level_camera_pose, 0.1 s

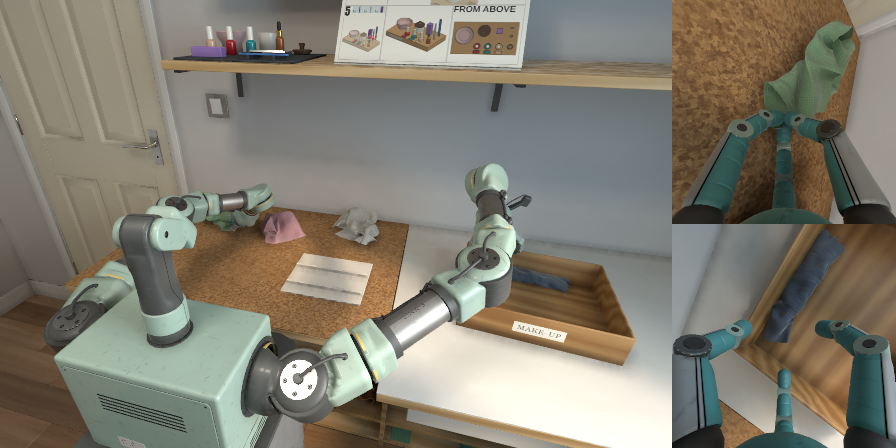R 449 527 872, 41 87 29, -25 41 -88, 80, tips 0 -48 146, 41 24 146, -41 24 146. L -363 647 1192, -54 68 50, -50 -73 46, 3, tips 0 9 148, 8 -4 148, -9 -5 148. Base. Camera 666, 0 47 88, 100 -1 0
R612632468541587529475541412080t500500500i500500500m500500500 L409662548446568550450427546003t500500500i500500500m500500500 B500500500

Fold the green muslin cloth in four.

Ri500499500 L409662548446568550450427546000t500494499i493503499m503502498
